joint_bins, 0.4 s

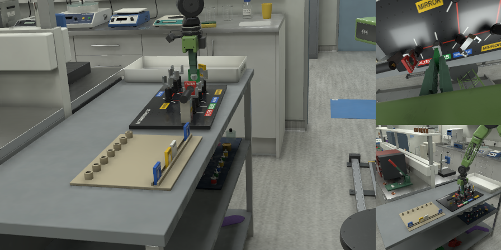R joints 11 49 111 1 20 16, 800 -137 127, -1 1 -100, -46 -89 0, 7. Torso joints 849. Base. Camera 1320 1566 546, -26 -91 -32, -95 29 -6

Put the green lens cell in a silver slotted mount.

128 132 128 128 124 128 0 128 128 128 128
